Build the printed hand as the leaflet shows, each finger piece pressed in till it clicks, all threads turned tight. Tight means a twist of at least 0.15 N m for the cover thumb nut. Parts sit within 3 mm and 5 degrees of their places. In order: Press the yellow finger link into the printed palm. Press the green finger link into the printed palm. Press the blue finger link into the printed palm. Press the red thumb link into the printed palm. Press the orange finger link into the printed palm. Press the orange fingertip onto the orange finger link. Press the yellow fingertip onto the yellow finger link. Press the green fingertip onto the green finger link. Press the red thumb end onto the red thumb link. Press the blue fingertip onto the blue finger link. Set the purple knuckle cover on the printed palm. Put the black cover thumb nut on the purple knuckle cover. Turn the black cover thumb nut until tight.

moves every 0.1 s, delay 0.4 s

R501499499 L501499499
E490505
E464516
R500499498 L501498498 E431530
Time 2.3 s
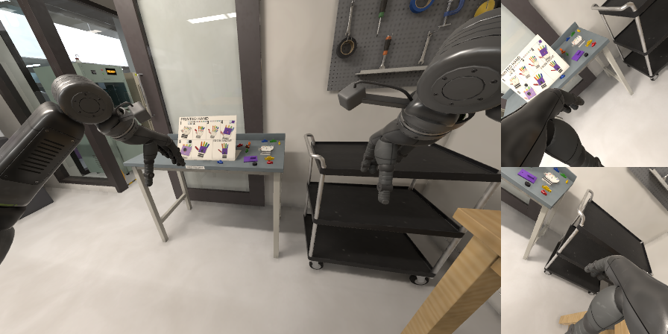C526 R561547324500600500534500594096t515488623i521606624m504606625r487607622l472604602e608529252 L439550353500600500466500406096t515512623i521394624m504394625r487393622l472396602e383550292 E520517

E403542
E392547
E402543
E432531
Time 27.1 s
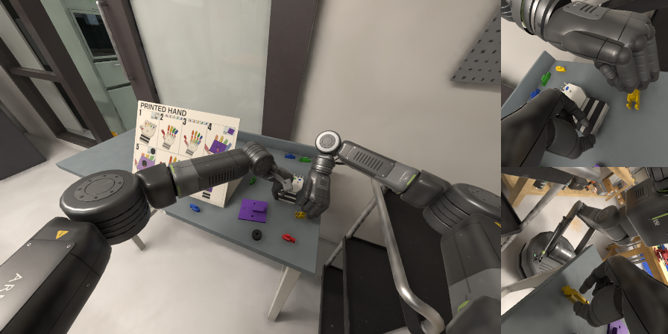C538 R549611334473596502491500400006t515532624i516561625m506544575r490540566l479539560e608566300 L530611352500600501418501442005t515468625i516439625m506456574r490460566l479460560e444557295 E486532

Rt500506500i500495500
Rt500506500
Rt500505500i500495500
Rt501503499i501497499m500500499
Rt501510497i502490497m500500497r500500497l500500498
Rl501500497 Li499497502
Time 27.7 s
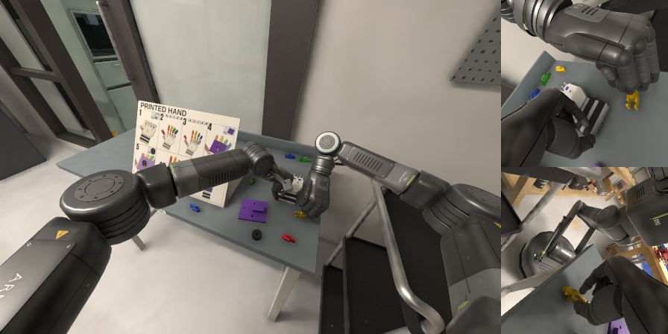C538 R549611334473596502491500400002t515535625i516559626m506544575r490540566l479539560e608566300 L530611352500600501418501442005t515468625i515439625m506456574r490460566l479460560e444557295 E486532

Rm500500497r500500497
R500498500t501509497i501491497m500500497r500500497l501501497
R500488501500501500500t501508498i501493498m500500497r500500497 Li499496501
R502478504500504500500t501505499i501495499m500500497r500500497l500500498 L499504498499500501500
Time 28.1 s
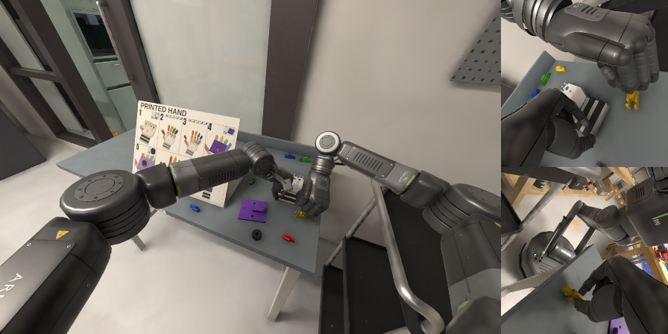C538 R549611334473596502491500400000t515538624i516556625m506544573r490540565l478539559e608566300 L530611352500600501418501442005t515468625i515439625m506456574r490460566l479460560e444557295 E486532

R509476517500515500500i501496499m500500497r500501498l500501498e504489498 L498504498i499495500
R517481531499528500500e505490497
R520489539499536501500r500501500l500501500e507495494
R519496540499540501500e507498494
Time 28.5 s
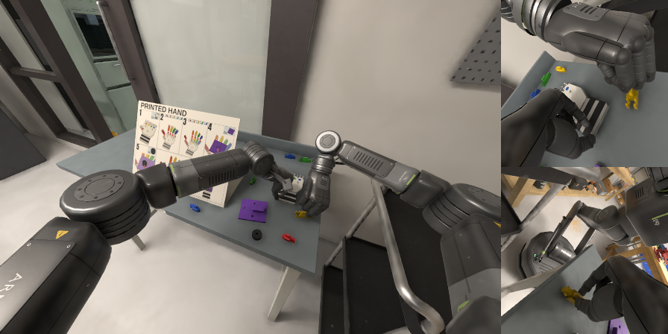C538 R549609334473596502491500400000t515538624i516555626m506544570r490540561l479540555e608565300 L530611352501600501418501442005t515468625i515440626m506456574r490460566l479460560e444557295 E486532

R516499540499542501500i500495498m500500501l500499501e507499494
R512499539499542501500t501507498i501494498l500499500e506498495
R506499539500542501500i501493497m500500499r499500499l500500499
R499498540500542501500t501508497i501492497r499501498 Li499496501
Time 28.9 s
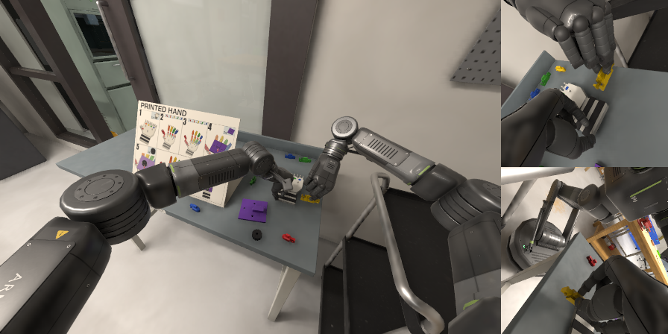C538 R555602346474596511457499410000t515538625i517555626m506544567r490541559l479541554e610562299 L530611352500600501418501442005t515468625i515439625m506456574r490460566l479460560e444557295 E486532

R490499540500542501500t501509497i501491497m500500497l500501498
R481499541501542501500i501492497r500501498
R473499541501541501500m500501498r500501498l500501498
R469499539502538501500m500501498e486495513
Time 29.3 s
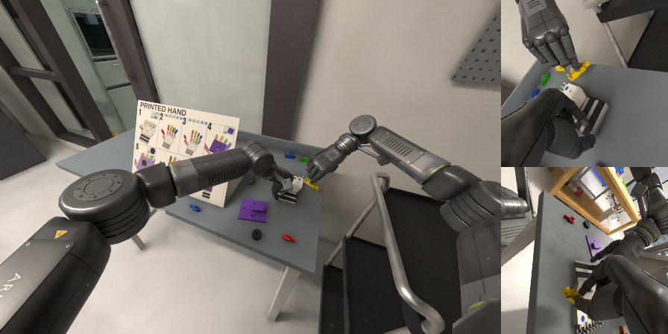C538 R561602364483596522413496451000t515538625i517555626m506544567r490541559l478540554e612561297 L529611352500600501418501442005t515468625i515438625m506456574r490460566l479460560e444557295 E486532

R474503530502528501500e486496513
R483507519502516501500e490500508
R491507509501507500500
R496501502501502500500t501508498i501493498
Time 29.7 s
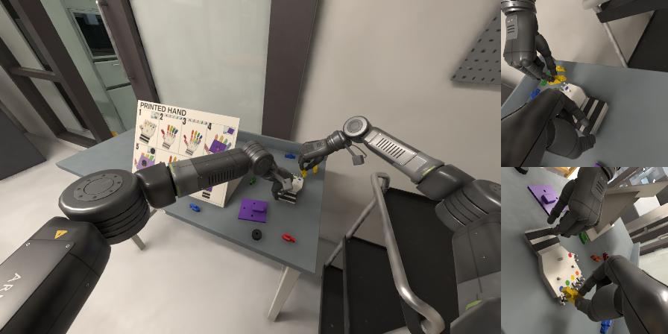C538 R555602382497596527401494510000t515538624i516555625m506544564r490543557l478541552e610561299 L529611352500600501418501442005t515468625i515438625m506456574r490460566l479460560e444557295 E486532

Rt501505499i501496499m500500501r500500501l501499501
Rm500499503r500499502l501499502
Rr500499503
Rm500499503l501499502
